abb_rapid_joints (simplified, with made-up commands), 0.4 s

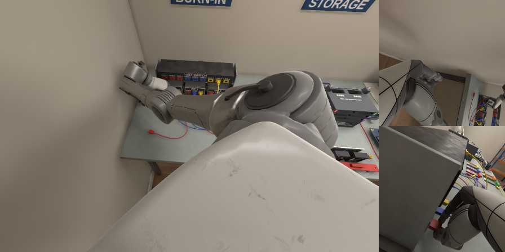R joints 48 8 11 30 -29 -101 146, 656 -427 55, 11 -18 -98, -79 -61 2, 5, tips 16 37 133, 17 66 134, 7 49 68, -12 46 60. L joints -34 56 -51 109 27 28 119, 206 228 51, 33 -93 16, -67 -11 74, 104, tips 9 10 133, 25 -112 135, 6 -113 135, -11 -113 131. Torso joints 911. Base. Head -47 59. Camera 100 -47 751, 36 -38 -85, -73 -69 0
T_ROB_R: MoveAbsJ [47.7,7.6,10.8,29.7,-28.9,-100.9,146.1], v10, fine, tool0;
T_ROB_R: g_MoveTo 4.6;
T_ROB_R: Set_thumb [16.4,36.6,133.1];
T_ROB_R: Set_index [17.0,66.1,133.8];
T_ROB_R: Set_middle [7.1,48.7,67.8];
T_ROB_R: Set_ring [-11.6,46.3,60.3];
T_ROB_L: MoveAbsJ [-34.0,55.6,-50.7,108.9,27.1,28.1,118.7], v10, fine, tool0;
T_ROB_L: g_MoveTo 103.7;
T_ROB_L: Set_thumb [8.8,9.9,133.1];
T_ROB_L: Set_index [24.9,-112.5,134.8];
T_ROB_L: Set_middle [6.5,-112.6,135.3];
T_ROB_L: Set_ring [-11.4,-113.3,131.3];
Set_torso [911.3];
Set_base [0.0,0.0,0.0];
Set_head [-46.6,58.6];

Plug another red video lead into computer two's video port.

T_ROB_R: MoveAbsJ [49.7,8.9,10.5,24.8,-27.8,-98.2,146.9], v50, fine, tool0;
T_ROB_R: g_MoveTo 0.0;
T_ROB_R: Set_thumb [18.4,69.0,118.1];
T_ROB_R: Set_index [23.0,33.8,117.7];
T_ROB_R: Set_middle [7.0,48.1,68.1];
T_ROB_R: Set_ring [-11.6,46.3,60.2];
T_ROB_L: MoveAbsJ [-34.0,55.5,-50.6,109.1,27.1,27.6,118.6], v10, fine, tool0;
Set_base [0.1,-0.1,0.0];
